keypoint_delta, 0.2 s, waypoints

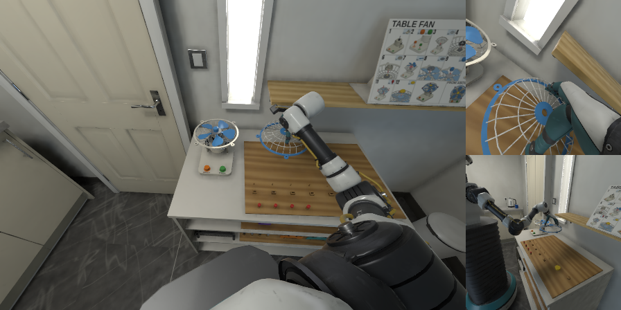R 232 484 575, 0 100 1, 5 -1 100, 96, tips 15 -19 119, 22 114 120, 4 114 122, -13 112 120, -28 104 103. Base. Head -26 47. Camera 705, 0 74 67, 100 0 0

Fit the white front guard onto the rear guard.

R436484505519501501480501500t498509502i499488504m500492501r501498501l500500500 B500500500
